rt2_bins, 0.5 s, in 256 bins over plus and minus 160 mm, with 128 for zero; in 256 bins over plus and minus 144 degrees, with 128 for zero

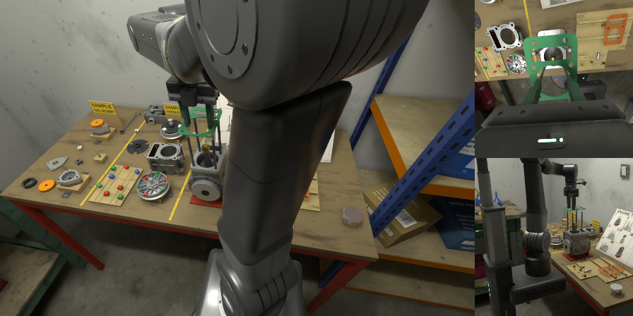R 369 184 1155, 0 0 -100, -2 -100 0, 51. Base. Head 9 46. Camera -90 13 1517, 69 10 -72, 15 -99 0

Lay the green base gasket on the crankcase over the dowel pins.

0 139 128 124 128 128 128 133 128 128 128 128 128
